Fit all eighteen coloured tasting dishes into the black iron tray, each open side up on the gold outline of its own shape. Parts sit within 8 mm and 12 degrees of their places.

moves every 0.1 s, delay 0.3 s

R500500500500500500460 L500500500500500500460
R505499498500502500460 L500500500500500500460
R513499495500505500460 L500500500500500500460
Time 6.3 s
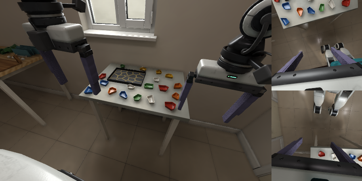C540 R555570304500600500407500536128e609513253 L454551316500600500593500464128e389487276 E521541

R524498491500508500500
R534496487500512500460 L500500500500500500460
R541495484500515500460 L500500500500500500460
R545496482500516500460 L500500500500500500460
R547496481499517500460e520504464 L500500500500500500460
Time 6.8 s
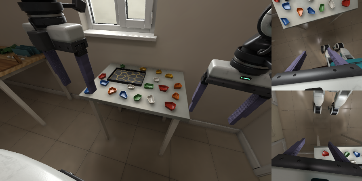C540 R563570302500600500410500545094e613514249 L454551316500600500593500464086e390487276 E521541

R548496482499517500460e517503464 L500500500500500500463
R548496482500517499460e514505466
R547497482500517499460e512507467
R542497483499516500460e509506472
R536498486499513500480
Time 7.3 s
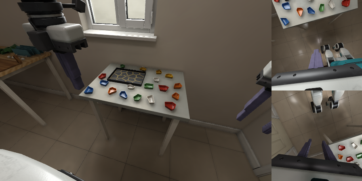C540 R589567292499600500429499571048e624516230 L453551316500600500593500464000e389488276 E521541

R526499490500509499500 L500500500
R515500494500505499500
R507500498500503499500
R503500499
hold
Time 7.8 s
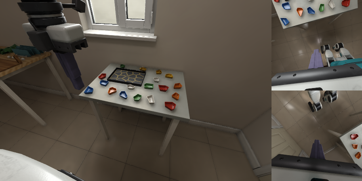C540 R608566284499600500448499586000e629520216 L454551316500600500593500464000e389488276 E521541

hold
hold
B500500505
B500500519
R499500501 B501500536
L499500500 B501500551
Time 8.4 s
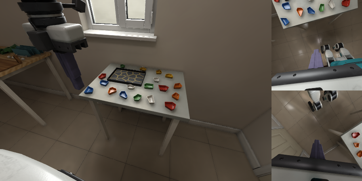C540 R609566284500600500450500587000e630520215 L454551316500600500593500464000e389488276 E521541

L499500500 B501500560
R500500501 L499500499 B501500562
B502500558
R500500500 B501500549
B501500535
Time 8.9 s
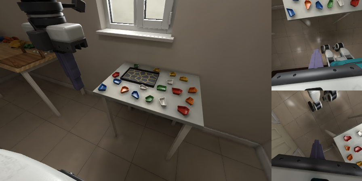C540 R609566284500600500450500586000e629520215 L453551316500600500593500464000e389488276 E521541

B500500517
R501500499 L501500500 B503500506
B511500506
L501500501 B522500514
B532501522
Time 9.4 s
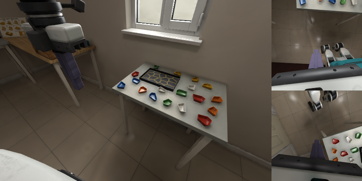C540 R609566284500600500450500587000e630520215 L453551315500600500593500464000e389488276 E521541

L500501502 B541501528
B549501533
B555502538
B560503541
R499500501 B564503543
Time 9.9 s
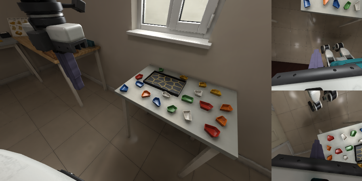C540 R609566284500600500450500586000e630520215 L454551316500600500593500464000e389488277 E521541

B566502545
B565502545
B564503544
B561503542
B557502539
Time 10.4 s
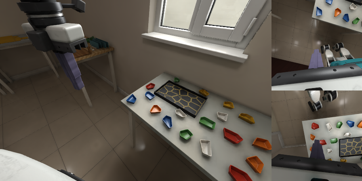C540 R609566284500600500450500586000e629520215 L453551316500600500593500464000e389488276 E521541

B551502535
B543502530
B535501525
B526500518
R501500498 B516500511
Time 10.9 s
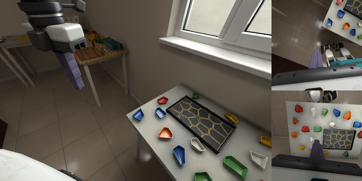C540 R609566284500600500450500586000e629520215 L453551315500600500593500464000e389488276 E521541

hold
hold
hold
hold
R500500501
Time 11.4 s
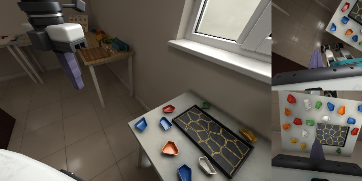C540 R609566284500600500450500586000e629520214 L453551315500600500593500464000e389488276 E521541

hold
hold
hold
E498500
E482502
E454505
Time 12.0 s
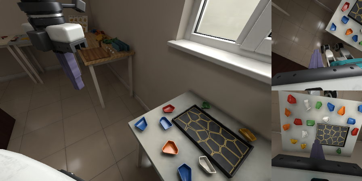C540 R609566284500600500450500586000e630520215 L453551316500600500593500464000e389488276 E521541

E420508
E391511
E374513
E374513
E390512
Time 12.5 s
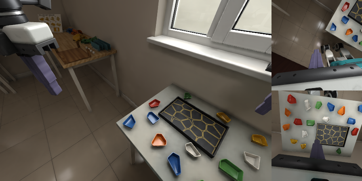C541 R594566307500600500432500573000e629520244 L435551303500600500599500486000e382487251 E508542

E420508
hold
hold
hold
hold
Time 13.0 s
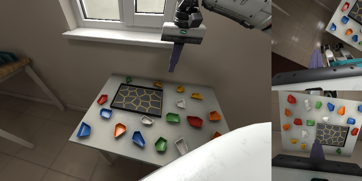C545 R535564347500600500403500523000e599518315 L405550255500600500590500544000e390486182 E474546

hold
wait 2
R503510495500508500500
R505521490500517500500
R508534485500526500500
R511544481500535500500
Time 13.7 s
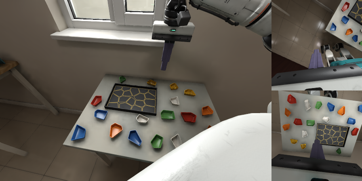C545 R530565348500600500402500520000e596518319 L404550252500600500588500547000e392486178 E472546

R513551477500541500500
R514554475500544501500
R514555474500545501500
R514554475500544501500
R512547479500539500500
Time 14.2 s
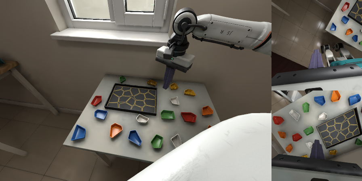C545 R536588338501600500432500574000e605526314 L404550252500600500588500547000e392486178 E472546

R509537483499531500500
R506525488500520500500
R504514494500512500500
R501506498500506501500
R500502499
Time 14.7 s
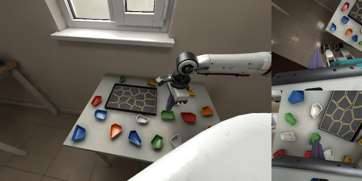C545 R542613327500600500497500600000e613534306 L404550252500600500588500547000e392486178 E472546

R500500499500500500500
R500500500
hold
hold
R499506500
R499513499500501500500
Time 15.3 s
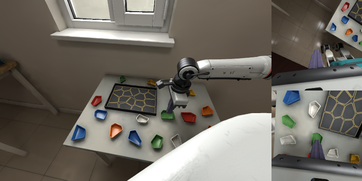C545 R543616325500600500504500600000e614535305 L404550252500600500588500547000e392486178 E472546

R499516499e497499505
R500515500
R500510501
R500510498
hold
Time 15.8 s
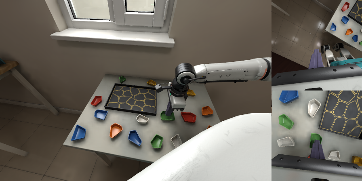C545 R543622325500600500505500600000e613536306 L404550252500600500588500547000e392486178 E472546

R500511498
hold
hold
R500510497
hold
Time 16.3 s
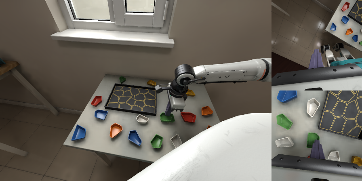C545 R543622326500600502505498600000e613536307 L404550252500600500588500547000e392486178 E472546

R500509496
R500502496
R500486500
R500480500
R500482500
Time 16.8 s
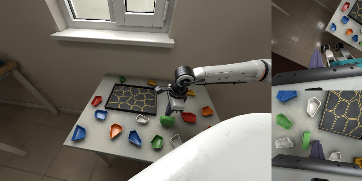C545 R543624325500600500505500600000e613536306 L404550252500600500588500547000e392486177 E472546

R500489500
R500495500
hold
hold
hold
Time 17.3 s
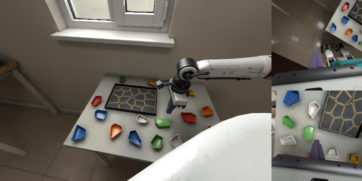C545 R543616325500600500505500600000e614535305 L404550252500600500588500547000e392486178 E472546

R496501496500500510540
R493500492500499520540
R492499491501499523540
R491499492501499523540e525505452
R491499491500498524540e520508453
R491499491500498524540e516506457
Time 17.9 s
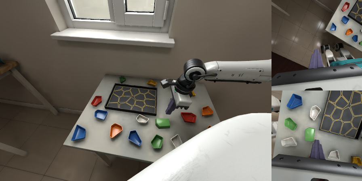C545 R541616323485599500505501600000e620535297 L404550252500600500588500547000e392486178 E472546

R492499492501499523533
R493498492501499523500
R493498492501499523500
R492499492501499523500
R491498491501498524500
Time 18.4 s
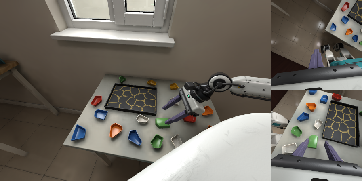C545 R536615319444583500502501600073e631538274 L404549252500600500588500547000e392486178 E472546

R492497492501498522500e499516491
R496498496501499513500e499507498
hold
R499499499500500501500
hold
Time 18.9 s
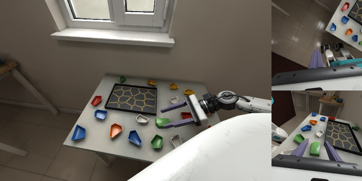C545 R532614314414551499500500600073e632545263 L404549252500600500588500547000e392486178 E472546

R500500500
R500502500
R500511500500499500500e500498509
R501519500e498497518
R501520500e498496518
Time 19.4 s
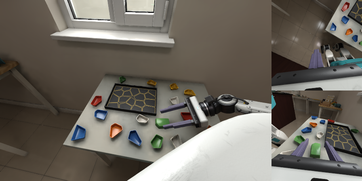C545 R532614314412547500500500600073e632546262 L404550252500600500588500547000e392486178 E472546

R500516500500500499500e498494517
R500511500e498493515
R500507500e498494512
Re499497506
R500501500
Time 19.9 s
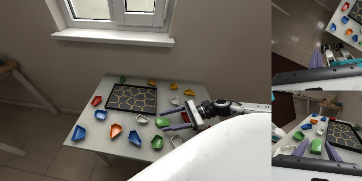C545 R532621314412547499499500600073e631544270 L404550252500600500588500547000e392486178 E472546

hold
hold
R500500500500500500497
R500500500500500500496
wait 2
R500500500500500500497
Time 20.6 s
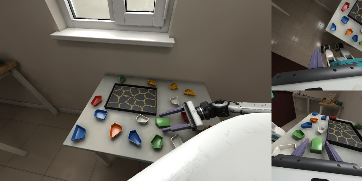C545 R532623314412548499499500600073e630542273 L404549252500600500588500547000e392486178 E472546

hold
R500500500500500500497
hold
R500500500500500500497
hold
